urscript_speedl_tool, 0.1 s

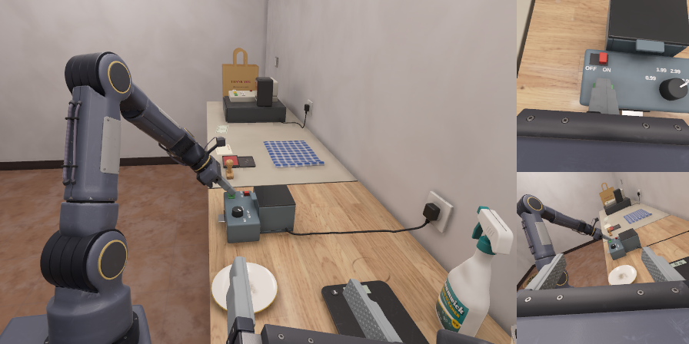R 46 219 207, -13 9 99, 95 30 10, 110. L -73 482 840, 64 76 10, 16 0 -99, 0. Camera 572, 1 44 90, 100 -3 0

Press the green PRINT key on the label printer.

speedl(in_tool([0.000, 0.000, 0.000, 0.00, 0.00, 0.00]), a=5) # right
rq_move(0) # right
speedl(in_tool([0.000, 0.000, 0.000, 0.00, 0.00, 0.00]), a=5) # left
rq_move(255) # left
